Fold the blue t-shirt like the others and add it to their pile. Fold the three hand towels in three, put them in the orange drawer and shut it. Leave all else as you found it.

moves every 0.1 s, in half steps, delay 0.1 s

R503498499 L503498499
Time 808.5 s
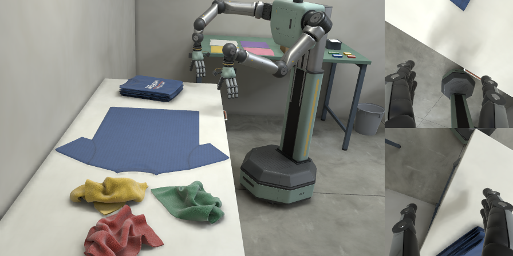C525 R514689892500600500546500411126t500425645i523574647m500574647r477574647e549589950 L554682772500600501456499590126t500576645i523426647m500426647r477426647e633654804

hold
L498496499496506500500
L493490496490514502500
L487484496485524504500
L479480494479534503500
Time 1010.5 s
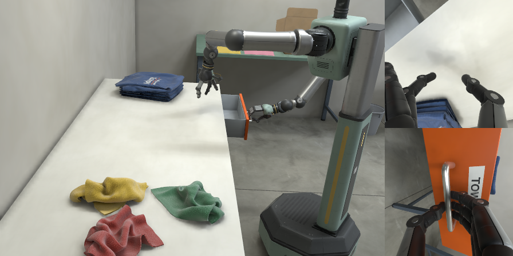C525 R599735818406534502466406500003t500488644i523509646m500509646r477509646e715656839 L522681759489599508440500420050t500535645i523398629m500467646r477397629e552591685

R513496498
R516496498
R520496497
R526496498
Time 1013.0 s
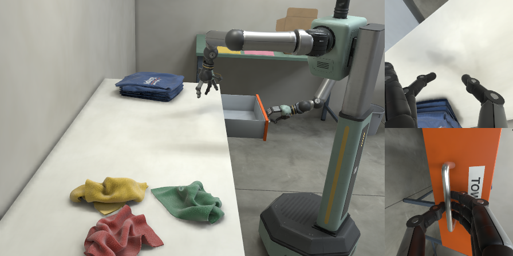C525 R627735818406534502466406501003t500488644i523509646m500509646r477509646e732650841 L522681759489599508440500420050t500535645i523398629m500467646r477397629e552591685

R513494498
R518496497
R518496497
R516494498
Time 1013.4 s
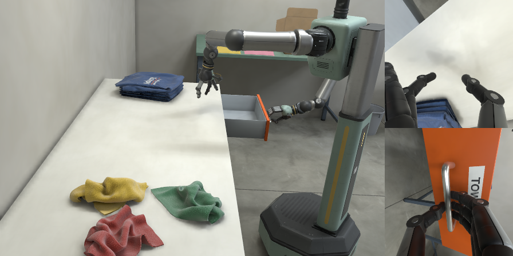C525 R629735818406534502466406501003t500488644i523509646m500509646r477509646e733650841 L522681759489599508440500420050t500535645i523398629m500467646r477397629e552591685

R516494498t500522488i500487494
R516496498
R516496498
R516494498
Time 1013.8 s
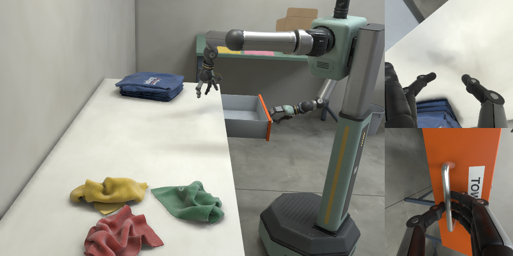C525 R631735818406534502466406501003t500488644i523509646m500509646r477509646e735649841 L522681759489599508440500420050t500535645i523398629m500467646r477397629e552591685

R516494498
R516496498
R516496498
R516494498
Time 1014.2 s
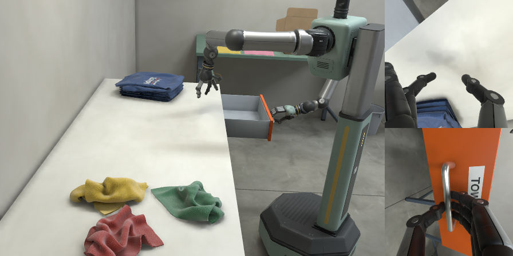C525 R634735818406534502466406501003t500488644i523509646m500509646r477509646e736648841 L522681759489599508440500420050t500535645i523398629m500467646r477397629e552591685

R516494498
R515496496
R515496496
hold
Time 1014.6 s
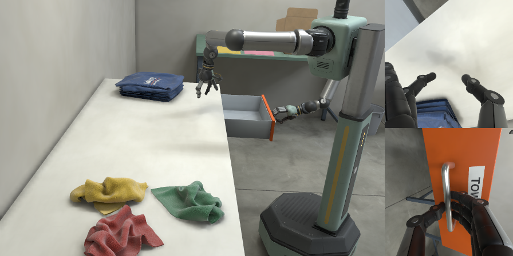C525 R636735818406534502466406501003t500488644i523509646m500509646r477509646e737648841 L522681759489599508440500420050t500535645i523398629m500467646r477397629e552591685

R508494497
hold
hold
R508494497
R513494498
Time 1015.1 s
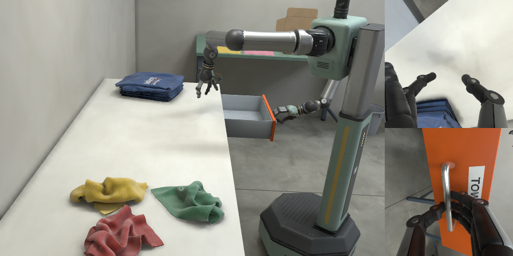C525 R637735818406534502466406501003t500488644i523508646m500509646r477509646e738648841 L522681759489599508440500420050t500535645i523398629m500467646r477397629e552591685

R516494498
R516494498e499494506
R515494496
R515494496
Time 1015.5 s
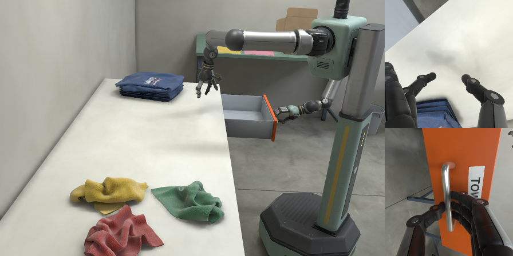C525 R639735818406534502466406501003t500488644i523508646m500509646r477509646e739647841 L522681759489599508440500420050t500535645i523398629m500467646r477397629e552591685

R515494496
R515494496
R510494497
hold
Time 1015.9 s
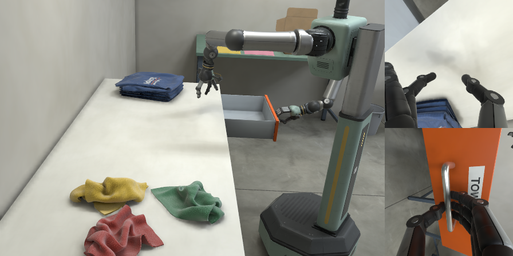C525 R641735818406534502466406501003t500488644i523508646m500509646r477509646e739646841 L522681759489599508440500420050t500535645i523398629m500467646r477397629e552591685

hold
R508494497
R513494498
R516494498
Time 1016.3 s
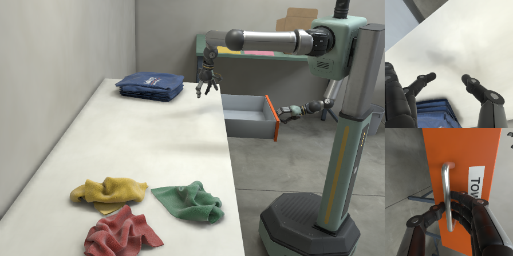C525 R642735818406534502466406501003t500488644i523508646m500509646r477509646e740646841 L522681759489599508440500420050t500535645i523398629m500467646r477397629e552591685

R516494498
R515494496
R516494498
R518494497
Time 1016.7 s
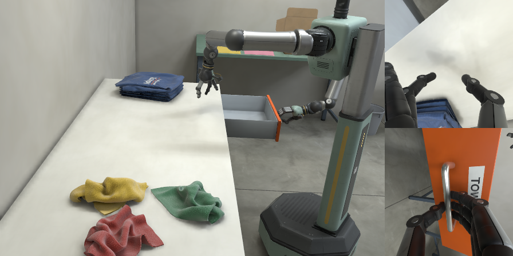C525 R645735818406534502466406501003t500488644i523508646m500509646r477509646e741646841 L522681759489599508440500420050t500535645i523398629m500467646r477397629e552591685

R515494496
R510494497
hold
hold
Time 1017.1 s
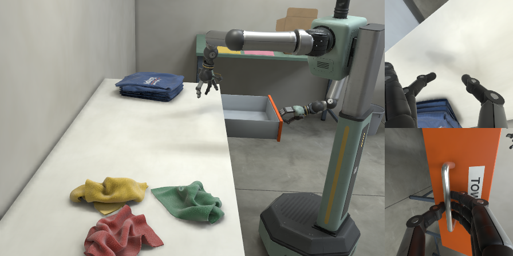C525 R647735818406534502466406501003t500488644i523508646m500509646r477509646e742645841 L522681759489599508440500420050t500535645i523398629m500467646r477397629e552591685

hold
Rt500512495i500494497m500494497r500494497
Rt500499500i500499500m500499500r500499500
Ri500501500m500501500r500501500
hold
Rt500501500i500501500m500501500r500501500
Rt500501499i500501500m500502500r500502500
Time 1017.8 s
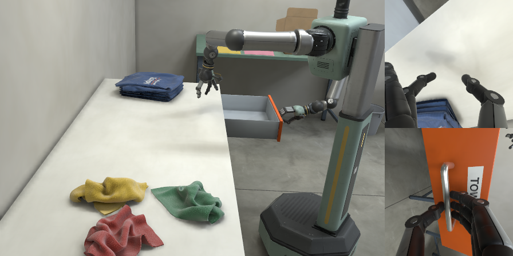C525 R647734817406534502466406501008t500484645i523510646m500510646r477510646e742645841 L522681759489599508440500420050t500535645i523398629m500467646r477397629e552591685

Rt500497499i500505500m500505500r500505500
Rt500492499i500510500m500510500r500510500
Rt500487499i500513500m500513500r500512500
Rt500485500i500514500m500514500r500514500
Rt500487500i500514500m500513500r500513500
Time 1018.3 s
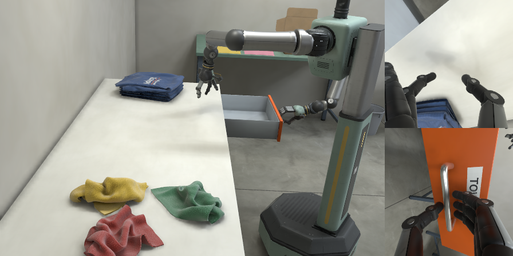C525 R647734817406534502466406501022t500479644i523518646m500518646r477518646e742645841 L522681759489599508440500420050t500535645i523398629m500467646r477397629e552591685

Rt500490500i500511500m500511500r500511500
Rt500495500
hold
hold
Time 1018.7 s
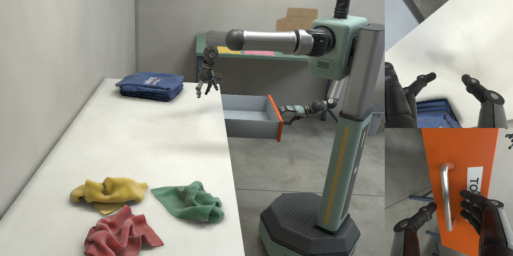C525 R647734817406534502466406501048t500466644i523531647m500532646r477531646e742645841 L522681759489599508440500420050t500535645i523398629m500467646r477397629e552591685

hold
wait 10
R512496499 L502496496
R530492497 L501494494500504500500
R550486497 L501490492499506498500
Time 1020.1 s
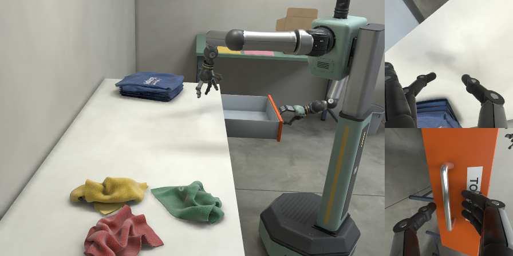C525 R649734817406534502466406501050t500466644i523533647m500533646r477533646e744644841 L522681758489599508439500421050t500535645i523398629m500467646r477397629e552591684

R564476499 L503488488499508498500
R556462500504498495500e522480506 L503486485499510498500e501480494
R530450500508494484500e510476513 L504484482497512500500e501474494
R508434501512492473500e526406543 L503480480496514498500e501474494
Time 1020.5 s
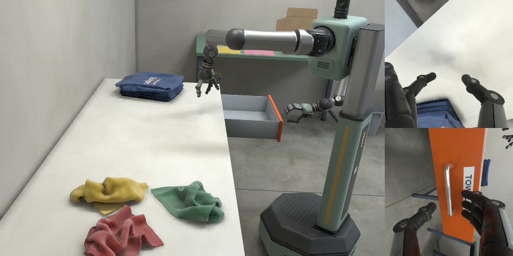C525 R660728817407537502463407499050t500466644i523533647m500533646r477533646e750635845 L523678756490599508434500425050t500535645i523398629m500467646r477397629e552587683

R503420500512490466500 L503480478496516495500e502470493
R502416499513490468500 L503478475496518495500e504464492
R500418497514490469500 L504476472496520498500e504466492
R500424500514488472500 L504474472496520498500e504470492
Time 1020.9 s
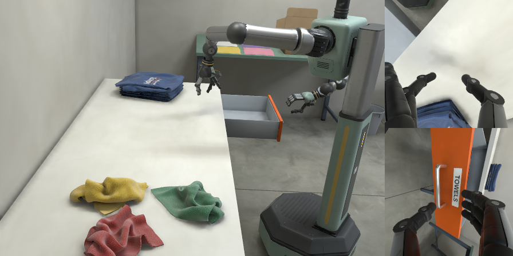C525 R661712817418557501443419487050t500465644i523533647m500533646r477533646e757612851 L523674751494600506425499434050t500535645i523398629m500467646r477397629e553580680

R499434506514486472500 L504478472496520495500e504474492
R495444514512482473500 L505482474496520495500e505474496
R489448526511480474500 L503480475495520496500e505476496
R485450539511478474500 L503480475495520496500e505480496
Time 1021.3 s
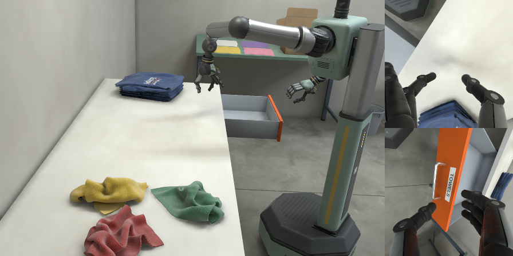C525 R661700818430571500431432474050t500465644i523533647m500533646r477533646e760600852 L523670746496600504417499445050t500535645i523398629m500467646r477397629e554576678

R482452549512478476500 L502482473495520496500
R480454556513480475500 L504484472496520498500
R475458559512480473500 L505486474498520497500
R473460561511480474500 L503488475498520497500
